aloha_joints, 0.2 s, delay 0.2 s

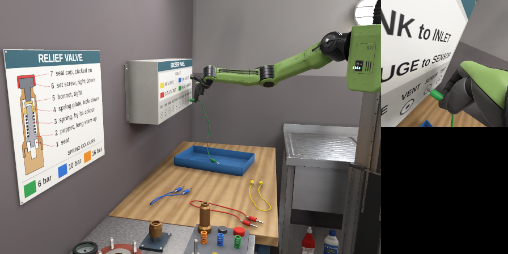R joints 21 62 58 -81 96, 374 -787 349, 8 -38 -92, -46 -83 31, 0, tips 13 36 124, 16 58 125, 7 44 65, -10 41 57. Torso joints 933. Base. Camera 1289 780 599, -48 -85 -22, -87 49 1
[0.374, 1.074, 1.012, -1.421, 1.675, 0.00, 0.013, 0.036, 0.124, 0.016, 0.058, 0.125, 0.007, 0.044, 0.065, -0.010, 0.041, 0.057, 0.933, 0.000, 0.000, 0.000]

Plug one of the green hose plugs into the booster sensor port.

[0.441, 1.061, 0.947, -1.374, 1.649, 0.00, 0.019, 0.066, 0.110, 0.022, 0.029, 0.110, 0.007, 0.045, 0.063, -0.010, 0.043, 0.056, 0.933, 0.000, 0.000, 0.000]
